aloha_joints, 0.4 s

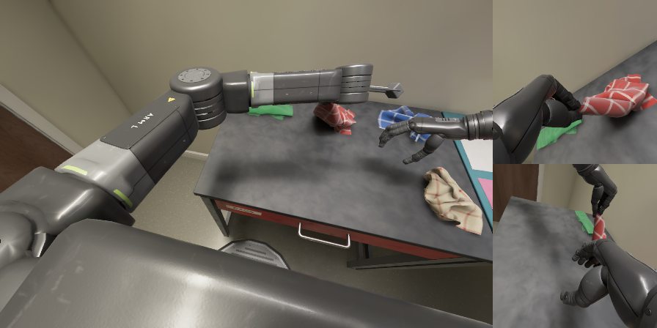R joints 44 54 -28 77 106 -87 -47, 463 -326 974, -20 28 -94, 48 86 16, 62, tips 15 8 124, 21 85 125, 4 85 125, -13 86 122, -28 88 110. L joints 82 -5 -85 70 28 -81 81, 592 -120 1011, 27 1 -96, -96 -6 -27, 0, tips 13 -39 125, 22 -48 125, 4 -49 125, -13 -47 122, -27 -49 110. Torso joints 333. Base. Head 14 58. Camera 67 13 1409, 50 13 -86, 24 -97 -1
[1.429, -0.082, -1.486, 1.227, 0.487, -1.418, 1.418, 0.00, 0.013, -0.039, 0.125, 0.022, -0.048, 0.125, 0.004, -0.049, 0.125, -0.013, -0.047, 0.122, -0.027, -0.049, 0.110, 0.771, 0.942, -0.485, 1.344, 1.855, -1.527, -0.813, 0.64, 0.015, 0.008, 0.124, 0.021, 0.085, 0.125, 0.004, 0.085, 0.125, -0.013, 0.086, 0.122, -0.028, 0.088, 0.110, 0.333, 0.000, 0.000, 0.000, 0.238, 1.009]

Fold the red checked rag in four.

[1.519, 0.022, -1.461, 1.405, 0.485, -1.365, 1.343, 0.00, 0.017, -0.064, 0.116, 0.020, -0.036, 0.120, 0.005, -0.044, 0.122, -0.013, -0.047, 0.122, -0.027, -0.049, 0.110, 0.754, 0.953, -0.486, 1.369, 1.851, -1.479, -0.634, 0.65, 0.015, 0.008, 0.124, 0.021, 0.086, 0.125, 0.004, 0.085, 0.125, -0.013, 0.086, 0.122, -0.028, 0.088, 0.110, 0.332, 0.000, 0.000, 0.000, 0.238, 1.009]
